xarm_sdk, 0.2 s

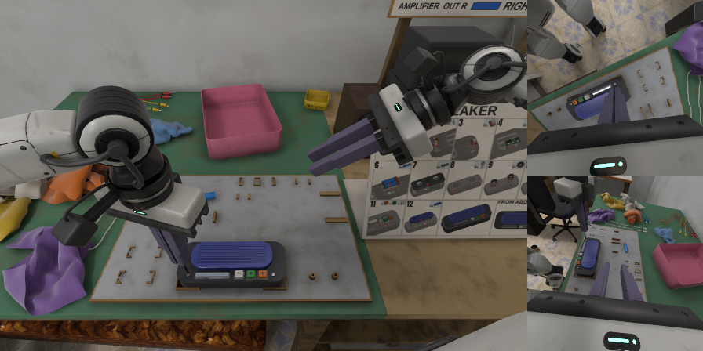R 440 -232 213, 31 71 -63, 93 -37 4, 26. L 391 37 123, 0 -1 -100, 59 81 -1, 2. Base. Head -19 45. Camera 147 -27 523, 67 -23 -71, -33 -94 0
right.set_servo_cartesian([439.7, -231.6, 213.2, 176.7, -50.8, 70.9])
right.set_gripper_position(172)
left.set_servo_cartesian([390.8, 36.8, 122.7, -179.7, 0.2, 144.0])
left.set_gripper_position(14)
base.move(0.0, 0.0, 0.0)
head.move(-19.4, 45.1)

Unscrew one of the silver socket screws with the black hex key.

right.set_servo_cartesian([439.7, -231.6, 213.1, 176.7, -50.7, 70.8])
left.set_servo_cartesian([389.5, 36.1, 121.7, -180.1, 0.0, 117.5])
left.set_gripper_position(0)
